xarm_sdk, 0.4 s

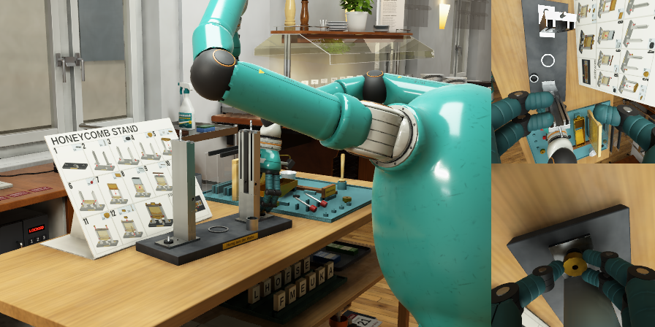R 461 149 55, -3 21 -98, -99 12 5, 18, tips 0 -18 145, 12 19 146, -12 17 146. L 428 321 365, 31 -1 -95, 94 12 31, 38, tips 0 28 129, 12 -27 131, -12 -27 131. Base. Camera -744 1210 480, 75 -63 -19, -64 -77 0
right.set_servo_cartesian([460.8, 149.2, 54.7, 176.9, 12.0, -97.4])
right.set_gripper_position(124)
right.move_thumb(0.0, -17.8, 144.7)
right.move_index(11.5, 18.6, 146.4)
right.move_middle(-11.5, 16.8, 146.3)
left.set_servo_cartesian([427.7, 321.4, 365.1, 161.9, 2.8, 96.1])
left.set_gripper_position(258)
left.move_thumb(0.0, 28.5, 129.4)
left.move_index(11.5, -27.0, 130.6)
left.move_middle(-11.5, -26.8, 130.7)
base.move(0.0, 0.0, 0.0)

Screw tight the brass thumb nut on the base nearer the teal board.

right.set_servo_cartesian([460.0, 148.0, 53.8, 175.9, 11.5, -102.3])
right.set_gripper_position(166)
right.move_thumb(0.0, -20.4, 144.7)
right.move_index(11.5, 21.1, 146.4)
right.move_middle(-11.5, 19.3, 145.2)
left.set_servo_cartesian([427.7, 321.3, 364.4, 162.0, 2.8, 96.1])
left.set_gripper_position(257)
left.move_thumb(0.0, 28.4, 129.4)
left.move_index(11.5, -27.1, 130.5)
left.move_middle(-11.5, -26.9, 130.6)
base.move(0.0, -0.1, 0.0)
